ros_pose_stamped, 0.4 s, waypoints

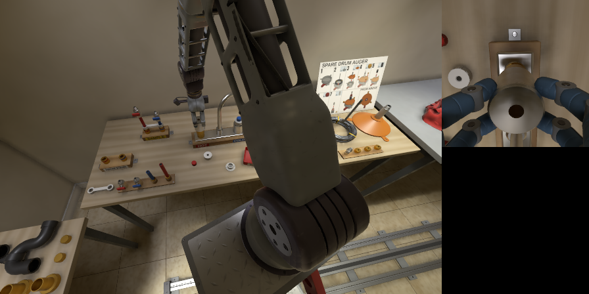R 754 -16 154, 0 -1 -100, 96 -29 0, 34, tips 18 -24 146, 18 26 146, -18 25 146, -18 -24 146. Base. Head -28 54. Camera 199 156 721, 53 -27 -81, -46 -89 0
pose: {position: {x: 0.7542, y: -0.0157, z: 0.1543}, orientation: {x: 0.802, y: 0.597, z: -0.001, w: 0.002}}
gripper: {position: 0.0339}
thumb: {thumb_x: 0.0185, thumb_y: -0.0241, thumb_z: 0.1459}
index: {index_x: 0.0184, index_y: 0.0258, index_z: 0.1460}
middle: {middle_x: -0.0184, middle_y: 0.0251, middle_z: 0.1460}
ring: {ring_x: -0.0184, ring_y: -0.0238, ring_z: 0.1460}
base: {forward: 0.0000, left: 0.0000, turn_left: 0.000}
head: {pan: -0.481, tilt: 0.936}

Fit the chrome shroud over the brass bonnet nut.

pose: {position: {x: 0.7542, y: -0.0157, z: 0.1447}, orientation: {x: 0.802, y: 0.597, z: -0.001, w: 0.002}}
gripper: {position: 0.0195}
thumb: {thumb_x: 0.0182, thumb_y: -0.0113, thumb_z: 0.1416}
index: {index_x: 0.0184, index_y: 0.0070, index_z: 0.1402}
middle: {middle_x: -0.0184, middle_y: 0.0064, middle_z: 0.1396}
ring: {ring_x: -0.0184, ring_y: -0.0054, ring_z: 0.1397}
base: {forward: 0.0000, left: -0.0002, turn_left: 0.000}
head: {pan: -0.483, tilt: 0.936}
